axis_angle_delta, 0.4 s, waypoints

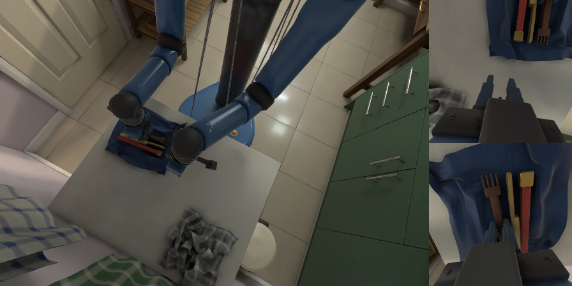R 472 -157 797, 1 0 -100, 99 16 1, 13. L 526 24 853, 14 -14 -98, -99 1 -14, 29. Base. Camera 605 140 1521, -30 -6 -95, -45 89 8

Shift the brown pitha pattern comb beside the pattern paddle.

right position: 0.5 0.1 1.2; rotation: 0.00 -0.03 -1.00 0.5; gripper: 1.0
base: 0.0 0.0 0.0
